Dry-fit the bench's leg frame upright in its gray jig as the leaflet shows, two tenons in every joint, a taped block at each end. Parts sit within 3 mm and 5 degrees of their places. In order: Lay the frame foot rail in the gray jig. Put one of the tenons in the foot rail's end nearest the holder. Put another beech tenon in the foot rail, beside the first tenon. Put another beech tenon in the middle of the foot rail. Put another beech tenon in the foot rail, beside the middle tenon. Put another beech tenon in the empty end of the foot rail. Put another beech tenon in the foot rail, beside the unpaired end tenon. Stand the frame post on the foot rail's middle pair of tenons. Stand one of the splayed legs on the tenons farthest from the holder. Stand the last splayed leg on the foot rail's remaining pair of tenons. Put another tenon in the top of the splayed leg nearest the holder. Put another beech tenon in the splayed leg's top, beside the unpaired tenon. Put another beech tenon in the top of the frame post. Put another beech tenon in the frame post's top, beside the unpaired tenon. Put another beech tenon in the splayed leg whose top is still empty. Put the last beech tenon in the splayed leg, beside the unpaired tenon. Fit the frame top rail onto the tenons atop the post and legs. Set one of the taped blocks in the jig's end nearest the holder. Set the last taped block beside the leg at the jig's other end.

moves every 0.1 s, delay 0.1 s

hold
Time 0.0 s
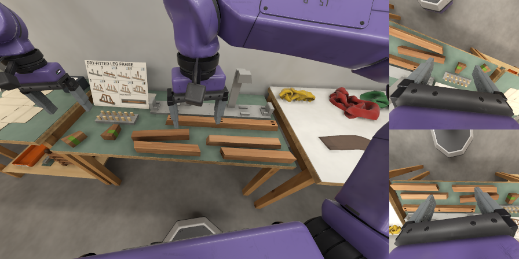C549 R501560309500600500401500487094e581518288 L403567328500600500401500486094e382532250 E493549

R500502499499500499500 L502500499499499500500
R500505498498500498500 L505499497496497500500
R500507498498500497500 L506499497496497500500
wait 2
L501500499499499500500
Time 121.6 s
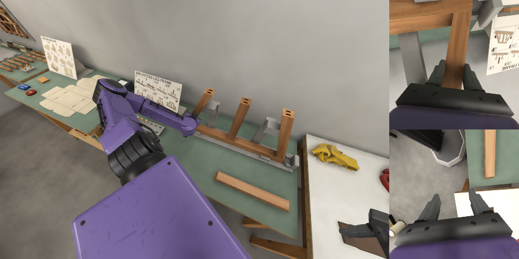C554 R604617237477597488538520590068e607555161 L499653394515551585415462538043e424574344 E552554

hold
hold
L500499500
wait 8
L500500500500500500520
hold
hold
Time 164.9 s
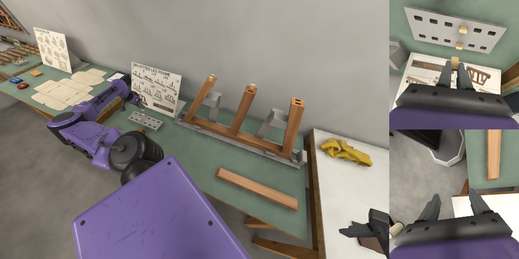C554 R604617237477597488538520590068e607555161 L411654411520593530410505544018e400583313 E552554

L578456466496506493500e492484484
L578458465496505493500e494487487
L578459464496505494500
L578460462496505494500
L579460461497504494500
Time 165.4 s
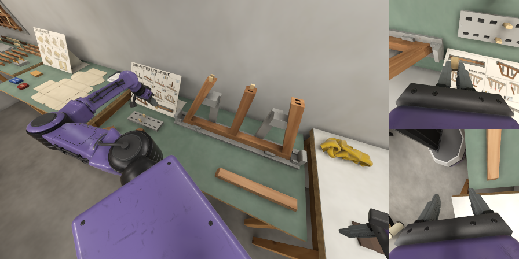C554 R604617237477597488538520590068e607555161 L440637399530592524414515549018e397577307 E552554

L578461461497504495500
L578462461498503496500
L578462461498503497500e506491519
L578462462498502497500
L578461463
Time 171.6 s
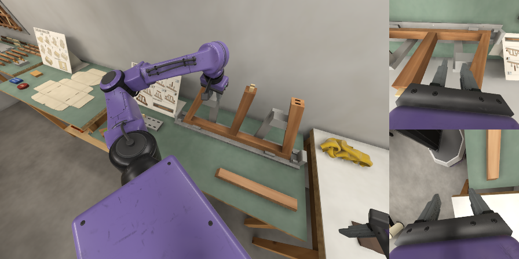C554 R604617237477597488538520590068e607555161 L519599368517593531417497556033e432570349 E552554

L428554513500504502500
L428554514500503501500
L428553516500503501500
L428552518
L428551519
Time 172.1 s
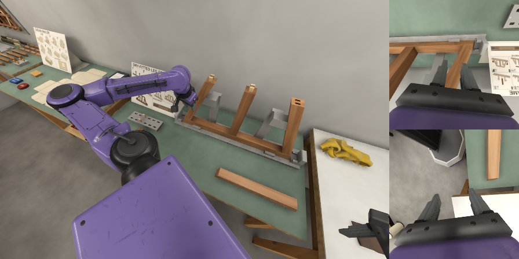C554 R604617237477597488538520590068e607555161 L491620374517594530420495560033e406568326 E552554

L427550521
L427549522500499500500
L426548523500498500500
L425546524500497500500
L423544524500496500500
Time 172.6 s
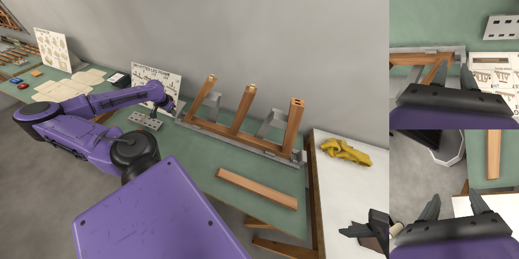C554 R604617237477597488538520590068e607555161 L463639382518594530420496560033e397569308 E552554

L422541525500495500500
L420538525500493499500
L419534526500492499500
L417530526500491499500e500518498
L417527525500490499500e501520501
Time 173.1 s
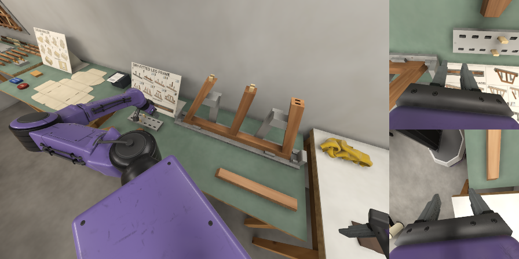C554 R604617237477597488538520590068e607555161 L433655392516594531415497553033e395572302 E552554

L420524522499490498500e502520503
L426523519499490498500e504521508
L443523514499492499500
L463524509500494500500
L481519505
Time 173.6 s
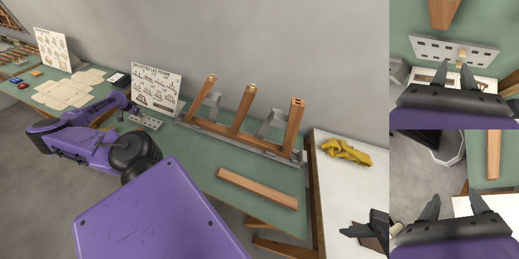C554 R604617237477597488538520590068e607555161 L405664399515594531410500543033e396580304 E552554

hold
hold
L500501500
hold
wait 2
L501507500
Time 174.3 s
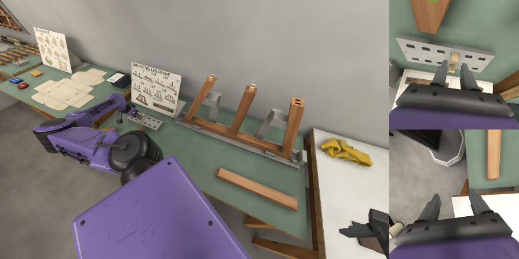C554 R604617237477597488538520590068e607555161 L401668400514594532409500541033e397582306 E552554

L501514500
L500521500
L500521501
L500516500
L500509500501500500467
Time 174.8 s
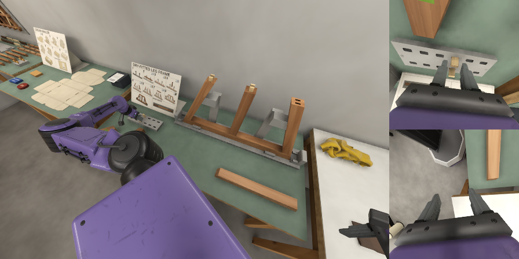C554 R604617237477597488538520590068e607555161 L402673400514594532409500541033e398584308 E552554

hold
hold
hold
L500499500
L500488500e498498495
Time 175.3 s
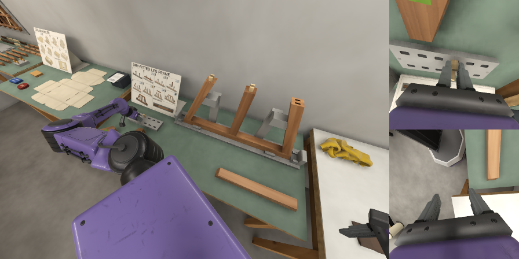C554 R604617237477597488538520590068e607555161 L402675400514593533409499541018e398585308 E552554

L501474499499500499500
L509462498
L521456495497501499500
L542457490496502498500
L562459484494503497500e496474495
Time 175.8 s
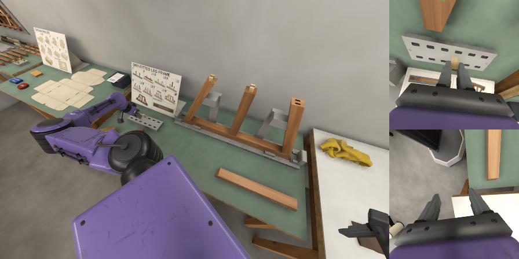C554 R604617237477597488538520590068e607555161 L405665400515594532409500541018e397581305 E552554

L576463479493504497500e497475497
L583465475492504497500e501477501
L586467472493504497500e502479506
L586467471493503497500e503481509
L586468470494503497500e505485513
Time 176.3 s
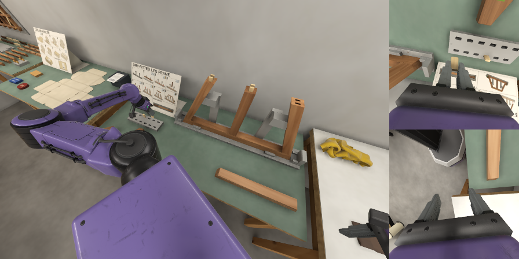C554 R604617237477597488538520590068e607555161 L434650391519595523411507544018e395571304 E552554

L586468469494503497500e505488515
L585468468495503497500
L585467467495502498500
L584467467496502498500
L584467467496502498500
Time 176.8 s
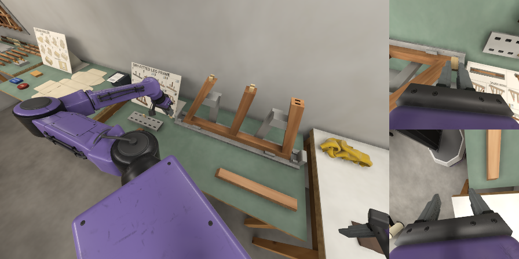C554 R604617237477597488538520590068e607555161 L467638380522596516412513546018e398566310 E552554

L583466468
L583465468
L582464469498501499500
L582464470
L582463470
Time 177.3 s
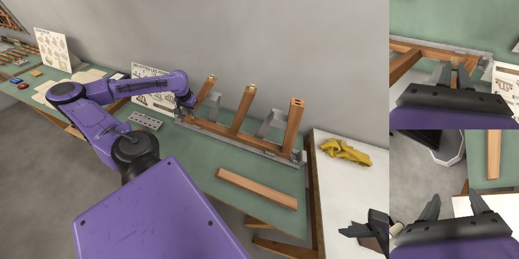C554 R604617237477597488538520590068e607555161 L499624368524596512413515548018e407566327 E552554

L582462471
L582461472501500500500
L581460473
L581459475502499500500
L582458477503499500500e595500530
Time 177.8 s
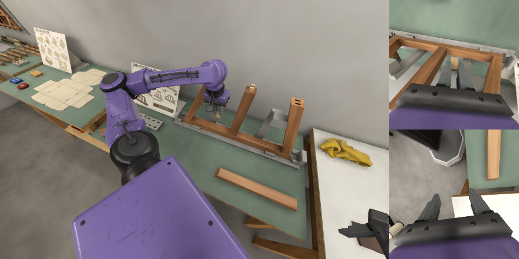C554 R604617237477597488538520590068e607555161 L530610357524596512413515548018e432571349 E552554

Re500501500 L582457478503499500500e597493520
L582457480504498501500e598484509
L582456483505498501500e594478499
L582455486506498501500e593472488
L582455490506498502500e591468477
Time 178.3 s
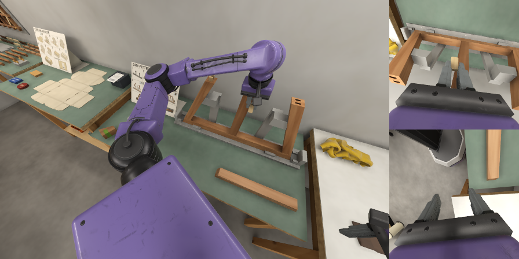C554 R604617237477597488538520590068e607555161 L562593350521596516412512546018e469568357 E552554

L581456494507497502500e587468467
L578458500508496502500e582470458
L573462505509496502500e577473450
L562474510509497502500e565481450
L550486512508497502500e552488453
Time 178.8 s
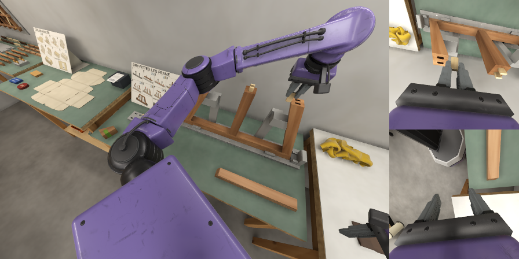C554 R604617237477597488538520590068e607555161 L592577349516595525410504543018e503556344 E552554

L532502511e532498470
L517512509e515505487
L507514506
hold
L500505502
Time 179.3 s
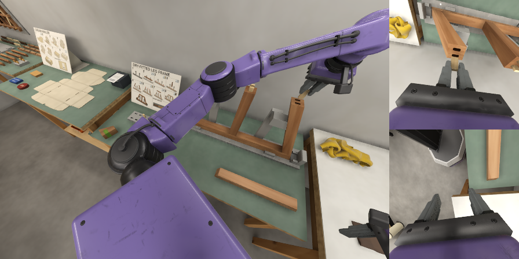C554 R604617237477597488538520590068e607555161 L603577352514594531409500541018e517554333 E552554

hold
hold
hold
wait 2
L500501501501501500500
L500503501502501500500
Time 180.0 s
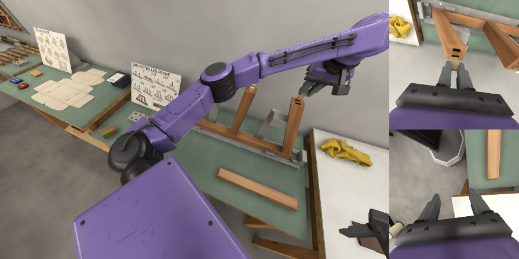C554 R604617237477597488538520590068e607555161 L603578353514594531409500541018e516555333 E552554

L500506501
L500507501501501500500
L500508501
L500508501
L500508500
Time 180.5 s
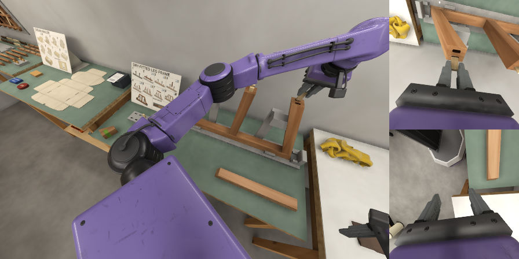C554 R604617237477597488538520590068e607555161 L603580353515593533409500542018e516556334 E552554

L500508500
L500508500
L500508500
L500508500
L500509500
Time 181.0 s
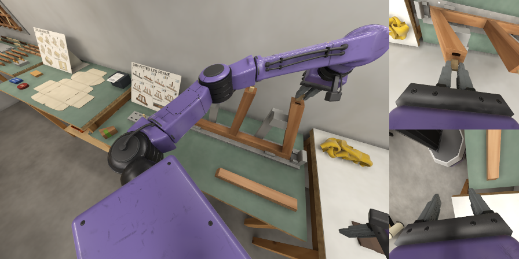C554 R604617237477597488538520590068e607555161 L603583353515593533409499542018e515557335 E552554

L500509500
hold
hold
hold
L500500500
